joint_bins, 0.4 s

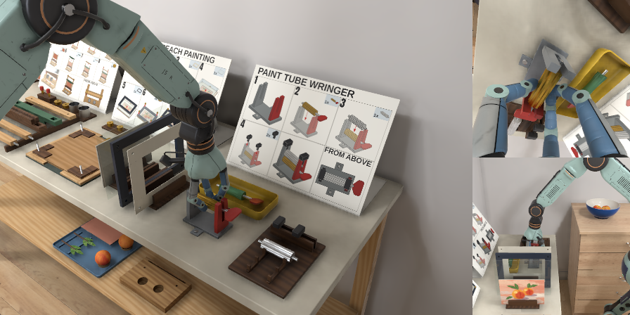R joints -5 38 95 -3 31 -6, 556 44 71, 15 -1 -99, 96 23 14, 11, tips 0 -31 145, 5 2 145, -4 2 145. Torso joints 281. Base. Camera 63 -639 697, 55 66 -52, 77 -64 0

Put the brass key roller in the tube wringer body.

128 138 128 127 118 129 30 128 107 141 148 138 155 108 139 156 128 128 128 128
